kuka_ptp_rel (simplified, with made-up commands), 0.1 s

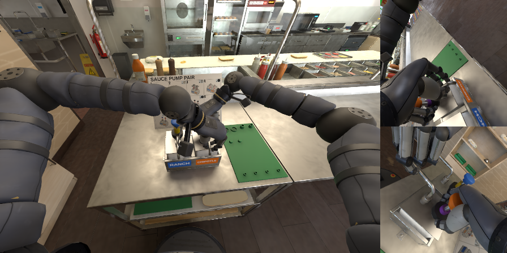R joints 89 27 -88 77 127 -77 -68, 517 -37 162, -6 4 -100, -42 91 6, 41, tips 15 19 124, 24 75 125, 6 75 125, -10 42 56, -22 41 51. L joints 104 28 -94 122 85 -51 13, 395 -51 206, 17 2 -99, -11 99 0, 3, tips 14 -37 124, 25 -55 125, 1 -55 124, -10 -40 62, -21 -40 56. Torso joints 647. Base. Camera 130 4 562, 71 4 -70, 6 -100 0

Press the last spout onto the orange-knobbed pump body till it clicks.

R: GRIP(26.3)
L: PTP_REL {A1 0.20, A2 -0.29, A3 -0.04, A4 0.23, A5 -1.08, A6 -0.30, A7 2.15}
L: GRIP(0.0)
L: SET_ring({ring_x 0.0, ring_y 0.0, ring_z -1.7})
L: SET_little({little_x -0.4, little_y 0.2, little_z -1.5})
